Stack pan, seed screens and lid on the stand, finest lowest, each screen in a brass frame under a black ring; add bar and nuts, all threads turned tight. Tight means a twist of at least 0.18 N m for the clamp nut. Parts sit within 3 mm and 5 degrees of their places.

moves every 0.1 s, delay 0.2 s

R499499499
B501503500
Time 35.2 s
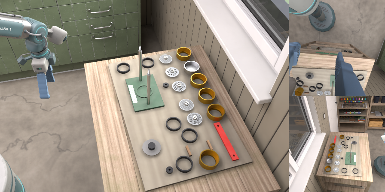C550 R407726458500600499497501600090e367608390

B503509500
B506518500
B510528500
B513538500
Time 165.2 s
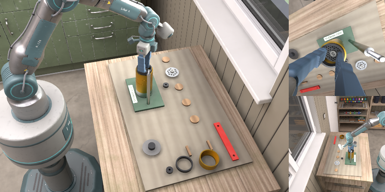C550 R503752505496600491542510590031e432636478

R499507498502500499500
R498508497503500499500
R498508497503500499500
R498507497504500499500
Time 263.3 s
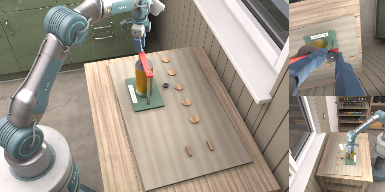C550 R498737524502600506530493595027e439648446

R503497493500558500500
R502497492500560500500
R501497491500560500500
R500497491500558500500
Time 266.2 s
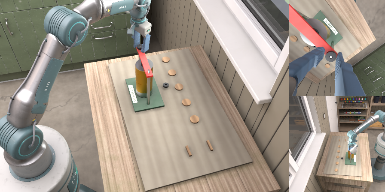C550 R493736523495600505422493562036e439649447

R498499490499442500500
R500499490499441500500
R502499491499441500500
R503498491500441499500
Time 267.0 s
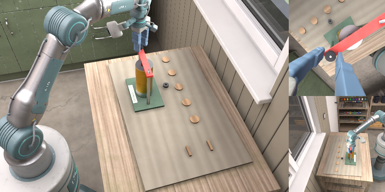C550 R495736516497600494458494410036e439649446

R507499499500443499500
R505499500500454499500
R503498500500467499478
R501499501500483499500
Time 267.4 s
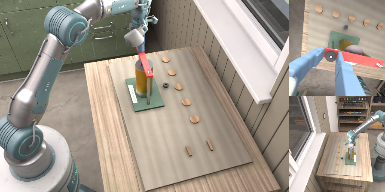C550 R498736516502600494528494404036e439649447

R499499501500494500500
hold
R499498498500502500500
R498498498500512500500
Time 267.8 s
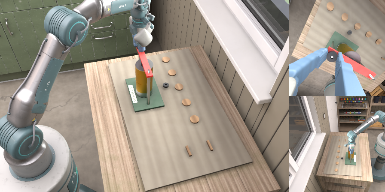C550 R498736517503600494548493413027e439649447

R496498498500524500500
R494498497500540500500
R493498498500552500500
R492498499500558500500
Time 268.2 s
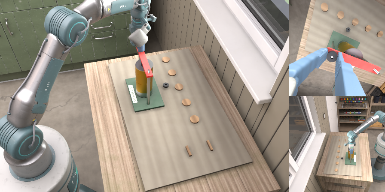C550 R498736517502600493527493404027e439649447

R492498500500559500500
R493498501500559501500
R494498502501559501500
R495498503501560501500
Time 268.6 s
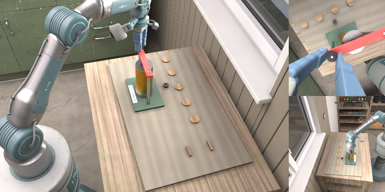C550 R494736518496600494439493421027e440650447

R496498504500560501500
R497498504500559501500
R499498505501559501500
R500498504501559501500
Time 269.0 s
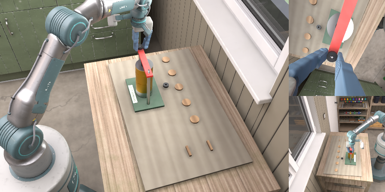C550 R493736520493600499400493493027e440649447

R501498504501560501500
R503498503501560501500
R504498502501560501500
R504498501501559500500
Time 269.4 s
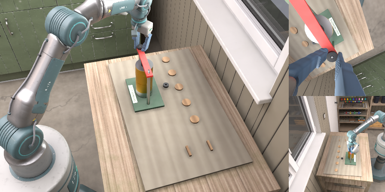C550 R494737523495600504429494570027e440649447

R505498500501559500500
R505498498501559500500
R505498497501560500500
R505498495501560500500
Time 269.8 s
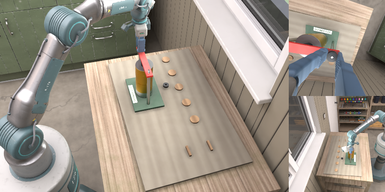C550 R497737524500600506496494600027e439648446

R504498494501559500500
R503498493500559500500
R502498492500559500500
R501498492500559500500
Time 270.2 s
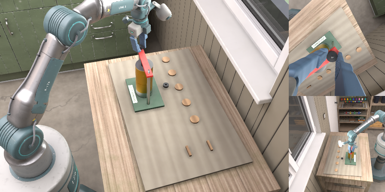C550 R500737522505600504579493561027e439648446

R499498492500557500500
R498498493500547500500
R498498495500533500500
R498498497500517500500
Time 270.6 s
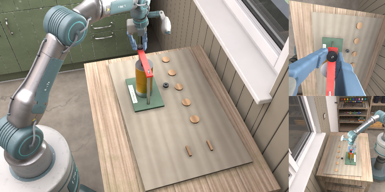C550 R500737520507600499600493494027e439648446

R498498498500506500500
hold
hold
R499497499500500500510
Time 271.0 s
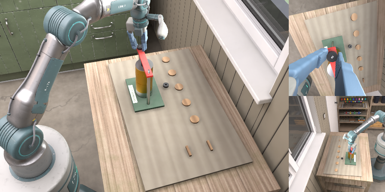C550 R500737519507600498596493472027e439648447

R500497499500498500509
R501497500500489500500
R502498501500476500500
R501498504500461500500
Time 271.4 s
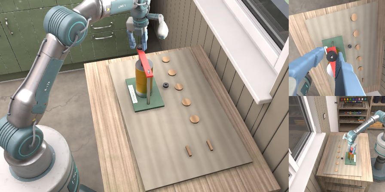C550 R500736519507600498596493474036e439648447

R499498506500449500500
R496499507500443500500
R495499507501441499500
R493498506501441499500
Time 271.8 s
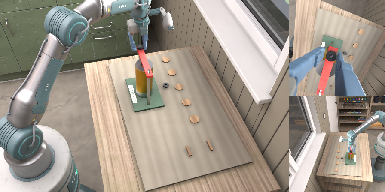C550 R501736522506600502594494533036e439649447

R492497504501441500500
R491498502500441500500
R491499501500441500500
R490499499501442500500
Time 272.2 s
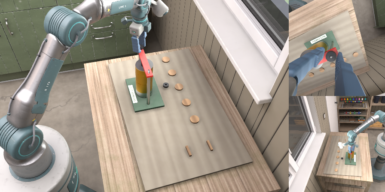C550 R498736524502600506526494596036e439649447

R490498497501442500500
R491498495500441500500
R491499494500441500500
R493499492500441500500
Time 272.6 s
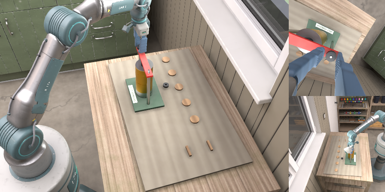C550 R494736524496600506445493583036e439649447

R495498490500442500500
R497498490500442500500
R498499490500441500500
R500499490500441500500
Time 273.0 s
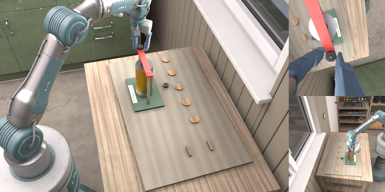C550 R493736521493600502403493525036e439649446

R501499490499442499500
R503498491499442499500
R504498493500441500500
R507498494500441500500
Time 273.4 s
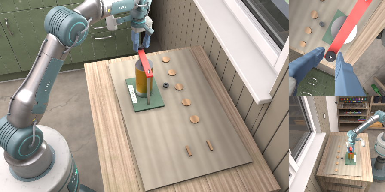C550 R493736518495600496418493444036e439649446

R508499495500441499500
R508499497500442499500
R507499499499444499500
R505499500499454499500
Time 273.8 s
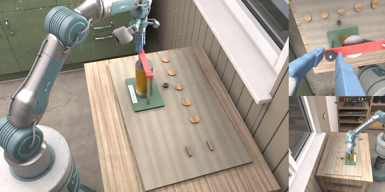C550 R496736516499600494489494401036e439649447

R503499501500467499478
R501498501500482499500
R499498501
R498499501
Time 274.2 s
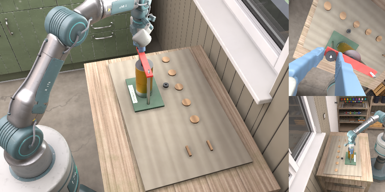C550 R499736516503600494546493412036e439649447

R498498499501503500500
R497498498501512500500
R496498498500524500500
R494498498500539500500
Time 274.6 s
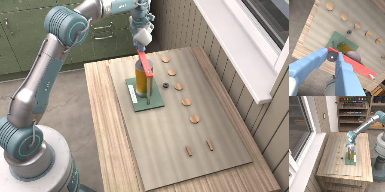C550 R498736517503600494546493411027e439649447

R493498498500551500500
R492498499500557501500
R492498500500559501500
R493498502500559501500
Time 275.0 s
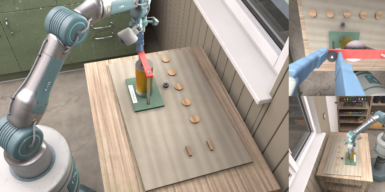C550 R496736517499600493477493403027e439649447

R493498503501559501500
R495498504501559501500
R496498504501558501500
R497498505500558501500
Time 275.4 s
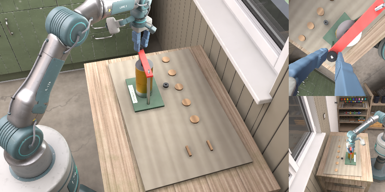C550 R494736519494600496417493445027e440650447

R498498505500559501500
R500498505501559501500
R501498504501559500500
R502498504501559500500
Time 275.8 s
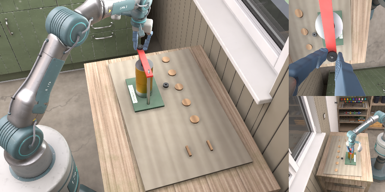C550 R494737522494600502407493535027e440649447

R503498503501559501500
R504498501501559501500
R505498500500559500500
R505498499500559500500
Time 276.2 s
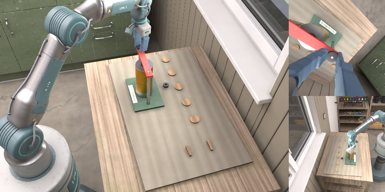C550 R495737524497600506455493589027e439649446

R505498498500556500500
R503498497500543500500
R501498497500529500500
R500498497500521500500
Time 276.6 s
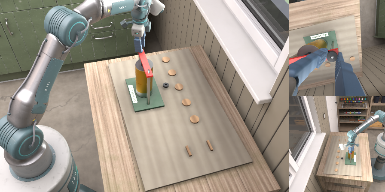C550 R498737524502600506534493594027e439648446

R500498497500519500500
R500498497500519500500
R500498497500522500500
R500498495500535500500
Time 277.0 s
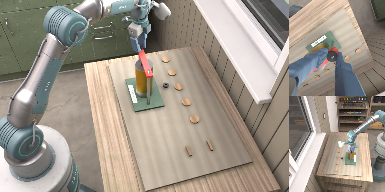C550 R499737523504600505562493578027e439648446

R501498494500549500500
R500498492500557500500
R499498492501557500500
R498498493500546500500
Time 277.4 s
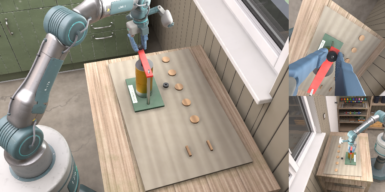C550 R500737521507600501597493523027e439648446

R498498495500533501500
R498498497500517501500
R498498498500506500500
hold
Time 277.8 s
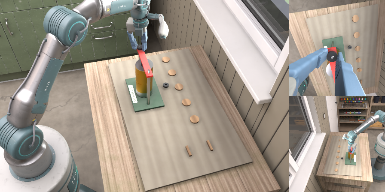C550 R500737519507600498596493473027e439648447

hold
R499498499500500500510
R500497499500498500509
R501497500500489500500
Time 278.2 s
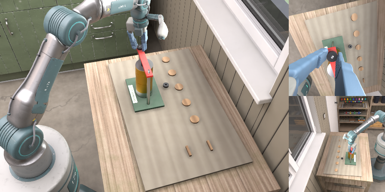C550 R500737519507600498596493472030e439648447

R501498501500477500500
R501499504500463500500
R499498506500452499500
R497498507500447499500
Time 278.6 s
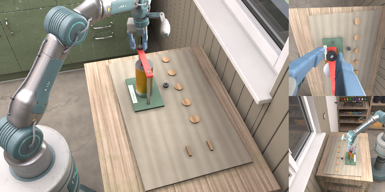C550 R501736520506600499600494494036e439649447

R495498506501446499500
R494498505501446500500
R493498504501446500500
R492498503500446500500
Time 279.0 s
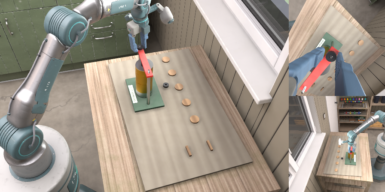C550 R500736523505600504576493564036e439649447

R492499501500446499500
R491499500501445500500
R490498498501446500500
R491498496500446500500
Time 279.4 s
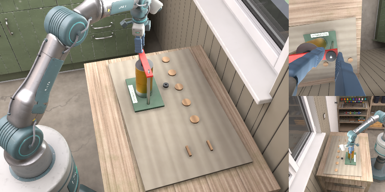C550 R497736525501600506508494599036e439649447

R491498495500446500500
R493499494500446500500
R494499493500446500500
R495499492500446500500
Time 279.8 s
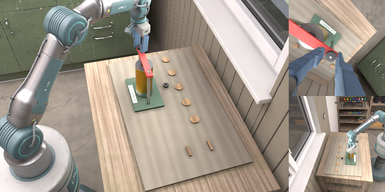C550 R494736524496600505436493576036e439649447

R496498491500446500500
R498498490500446500500
R499498490500446500500
R501499491499446500500
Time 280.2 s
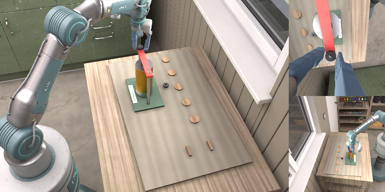C550 R492736521493600501401493508036e439649447

R502499492499446499500
R504499493500446499500
R505498493500448500500
R505499495500457500500
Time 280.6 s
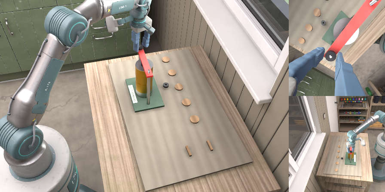C550 R493736517495600495430493429036e439649447

R503499497500468499478
R501499499500482499500
R500498500
R499498499499500500500
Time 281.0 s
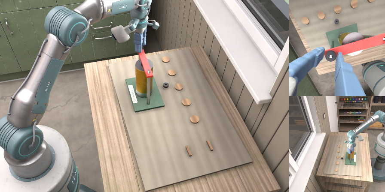C550 R495736516498600494470493405032e439649447

R499498498499503500500
R498498499500512500500
R496498500500524500500
R495498501500538500500
